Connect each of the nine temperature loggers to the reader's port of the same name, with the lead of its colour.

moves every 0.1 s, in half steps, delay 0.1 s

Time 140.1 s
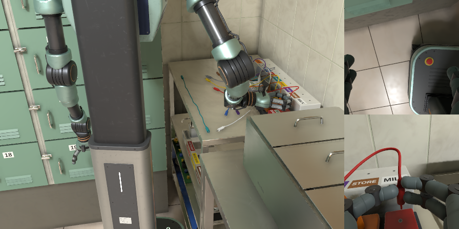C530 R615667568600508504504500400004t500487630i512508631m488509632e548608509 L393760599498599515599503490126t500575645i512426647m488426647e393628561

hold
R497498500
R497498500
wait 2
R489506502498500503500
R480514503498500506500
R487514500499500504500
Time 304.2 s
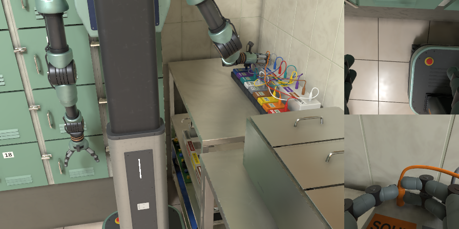C530 R619664688591512541542493409003t500488630i512507630m488508631e553617597 L384760599494599514599503517126t500575645i512426647m488426647e394628563

Rt500492501i500511501m500510500
Rt500492501i500510502m500510501
Rt500496500i500505501m500510501
Rt500500499i500501500m500509501
R499498492t500501500m500509502
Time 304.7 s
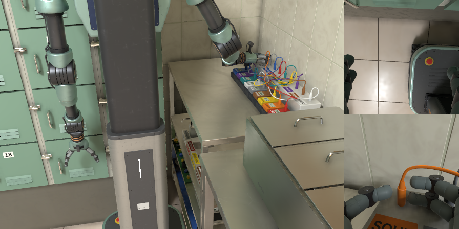C530 R619664688591512541542493409021t500479630i512519631m488515629e553617597 L384760599494599514599503517126t500575645i512426647m488426647e394628563

R490494487m500509502
R479488482
R470476480m500507502
R463460480m500504502
R459434485511494496500m500497500
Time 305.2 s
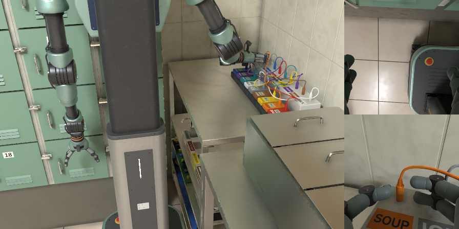C530 R614661685591512540541493409024t500480630i512519630m488524631e555617590 L384760599494599514599503517126t500575645i512426647m488426647e394628563

R456416490522488494500m500494499
R440408490525486493500
R420408491522486494500
R406416490520484497500
R402428488520484500500
